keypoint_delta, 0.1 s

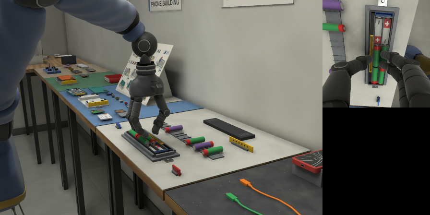R -50 348 1057, 1 100 0, -89 1 -45, 18, tips 0 -21 176, 15 20 178, -15 19 178. Base. Camera 402, -1 25 97, 100 3 0

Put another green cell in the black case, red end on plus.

R510494505505500502497501498t500499500i500502500m500502500 B500500500
